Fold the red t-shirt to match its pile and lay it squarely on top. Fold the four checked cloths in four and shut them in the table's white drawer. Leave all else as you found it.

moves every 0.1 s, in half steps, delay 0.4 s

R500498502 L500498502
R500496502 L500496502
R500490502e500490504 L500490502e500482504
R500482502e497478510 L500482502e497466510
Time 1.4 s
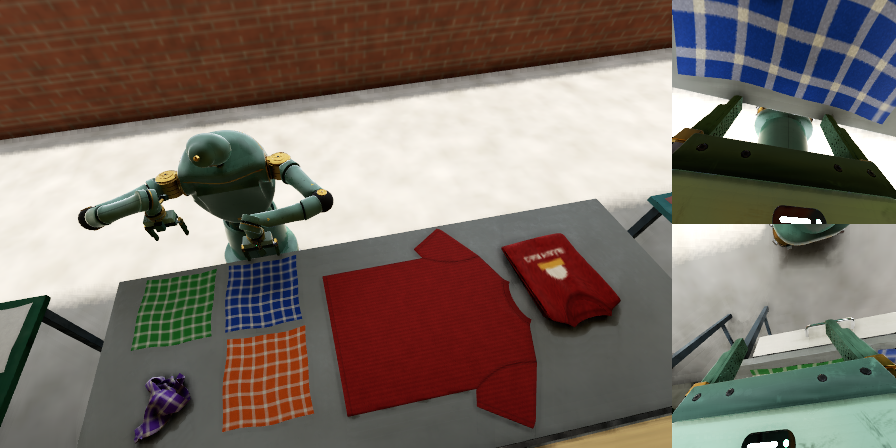C551 R320767451500600500598500520110e253738453 L412788436500600500402500480110e476741471

R500474504498500500500e496470514 L500472502498500500500e496454514
R500468504e496464516 L500466502e494450515
R500462502e498458516 L500462502e492446515
R500456502e498450518 L500454502e492440517
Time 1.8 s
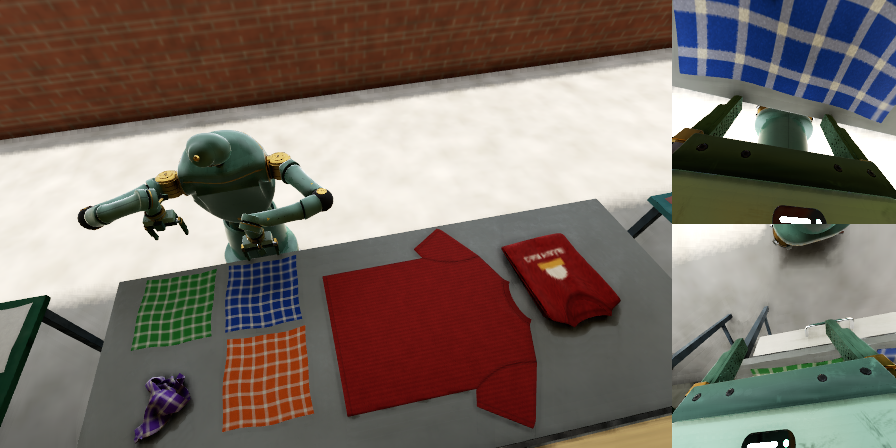C551 R320765451500600500598499520110e253736454 L412786436500600500402500480110e476738472

R500448502e500448516 L500448502e492438517
R500450502e500450516 L500448502e492444517
R500454502e500452516 L500454502e490448517
R500456502e500450518 L500454502e490448517
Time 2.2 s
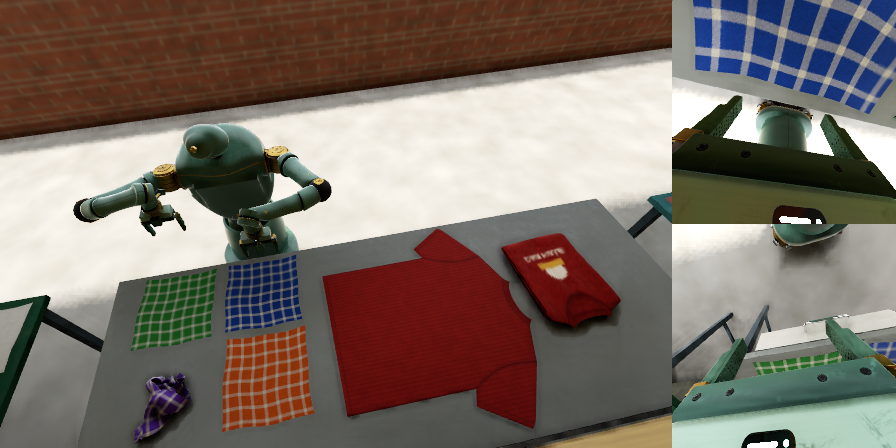C551 R320757451501600500598499520110e252727457 L412778437500600499402500480110e475726475

R500452502e500448518 L500452502e490446517
R500454502e500448516 L500454502e490448517
R500454502498500500500e500450516 L500456500e490450515
R500458500e500454516 L500458500e490454513
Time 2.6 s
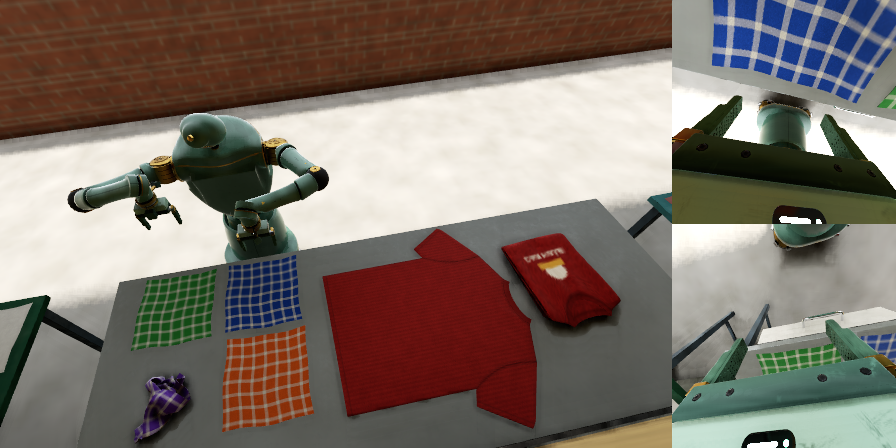C551 R320747451501600500598499520110e252716460 L412768437500600499402500480110e472715478

R500456500e500452514 L500456502e490454515
R500454502e500450514 L500452502e490450515
R500456502e500450514 L500454502498500500500e490452515
R500456502e500450514 L500456500e490452513
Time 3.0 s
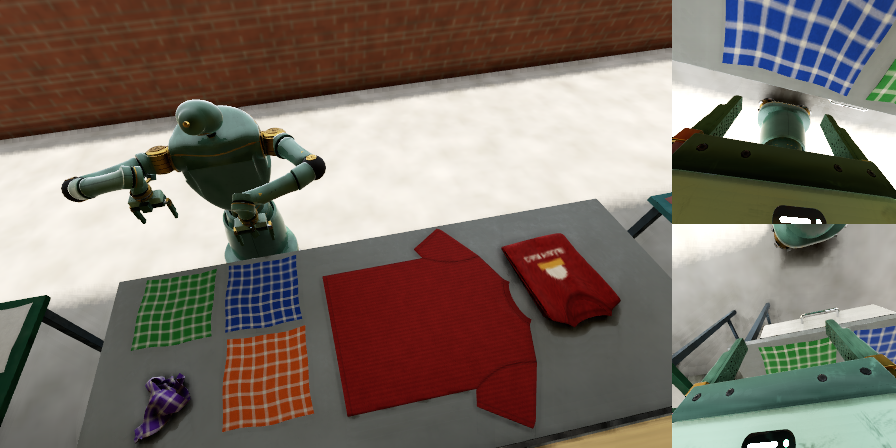C551 R320737451501600499598499520110e252706464 L412758437500600499402500480110e470704482

R500460500e501454512 L500460500e491456511
R500460500e501458510 L500460500e491460511
R500456500e503454512 L500456500e491456511
R500458502e501454512 L500458502e491456511
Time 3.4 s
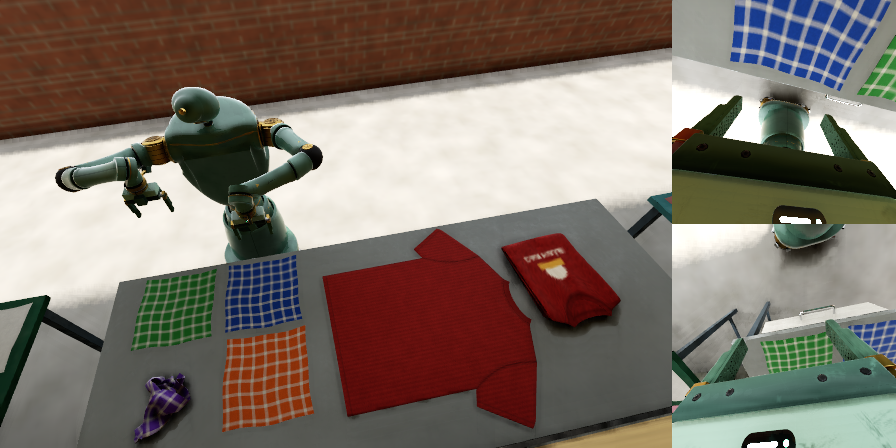C551 R320728451501600499598499520110e253695467 L412749437500600499402500480110e468694484

R500458502e501454512 L502458502e491456511
R500454500e503450512 L500454500e491454511
R500460500e503456510 L500462500500500500500e491460509
R500462502e503458508 L500464502e491462507
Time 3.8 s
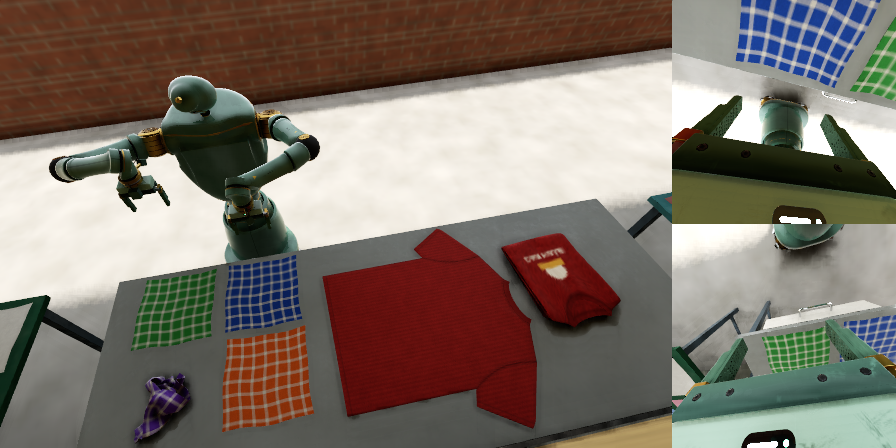C551 R320719451501600499598499520110e253686469 L412740437500600499402500480110e466685487

R500464500e501458508 L502464500e493462509
R500456500500500500500e503452510 L500456502e491454511
R500454502e503448510 L500452502e491452509
R500456502e501452510 L500456502e491458507
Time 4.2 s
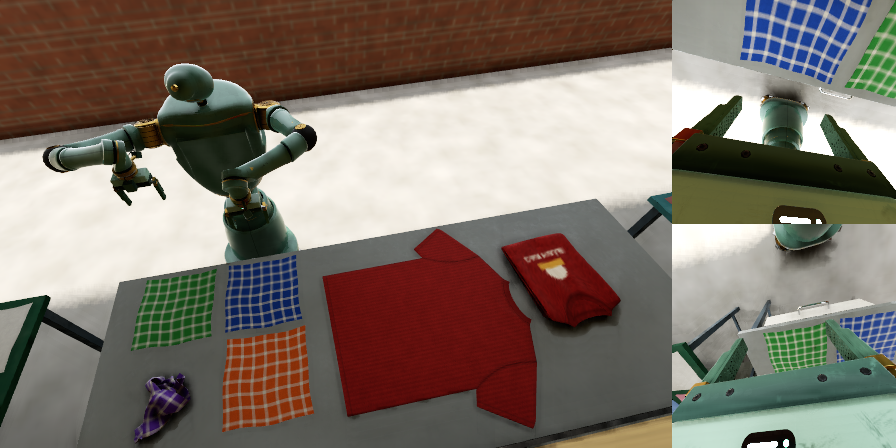C551 R320711451501600499598499520110e253677471 L412732437500600499402500480110e464676489

R498460500e501456508 L500460500e491460507
R500456500e503452508 L500456498500500500500e491456507
R500454500e503450508 L500454500e491454507
R500454500500500500500e503450508 L500456502e491456507
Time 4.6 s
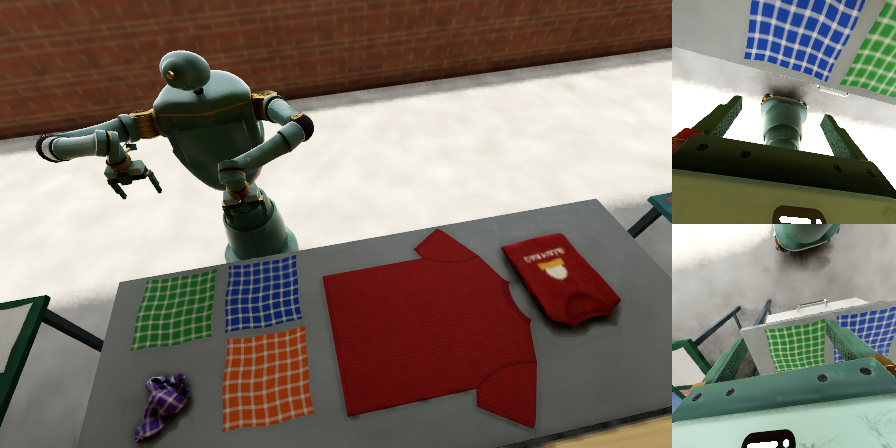C551 R320702451501600500598499520110e254667473 L412723437500600499402500480110e462667490

R500460500e503454506 L500460502e493460505
R500458500e503454506 L500460500e493460505
R500454500e503450508 L500454500500500500500e493454505
R500460502e501454506 L500458500e491460505
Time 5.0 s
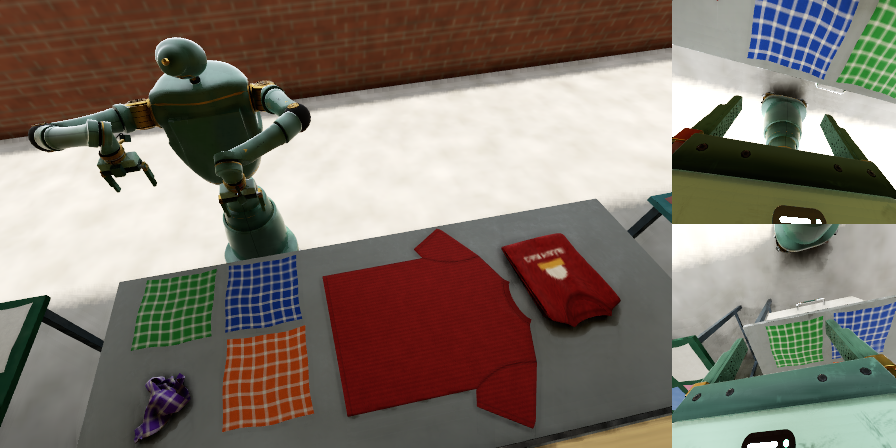C551 R320693451501600500598499520110e254657475 L412714437500600499402500480110e460658492

R500464502e501456506 L502462500e493462505
R500468500e501458506 L500470500e496464504
R500474500e502466504 L500476500e496470504
R500482500e502476502 L500482502e498482502
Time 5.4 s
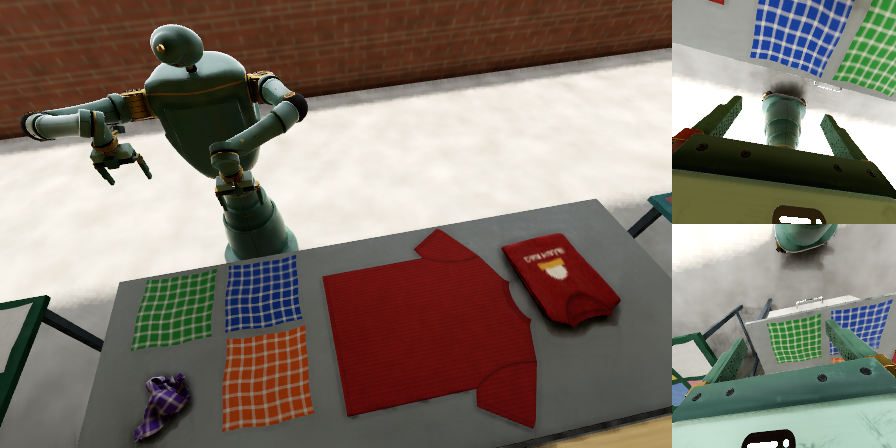C551 R320685451501600500598499520110e254647476 L412706437500600499402500480110e459649493

R500490500e502486502 Le500490500
hold
L500498500
R500496502500500500500
